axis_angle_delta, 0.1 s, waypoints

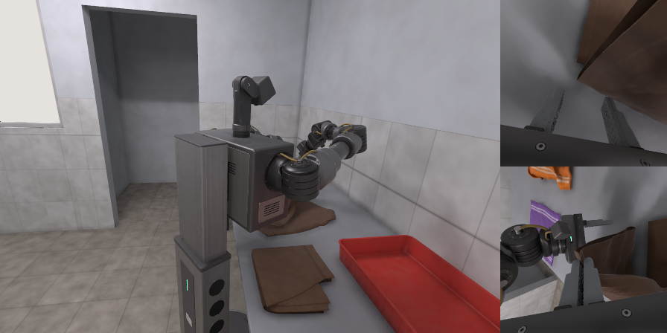R 623 178 266, 23 63 -74, 11 -77 -63, 3. L 657 248 83, 2 -53 -85, -100 -3 0, 50. Base. Camera -460 -658 638, 62 73 -30, 77 -64 4

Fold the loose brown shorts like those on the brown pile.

right position: 0.3 -1.3 -1.7; rotation: -0.50 -0.38 0.78 0.1; gripper: 0.0
left position: 0.0 0.1 0.0
base: 0.0 0.0 0.0
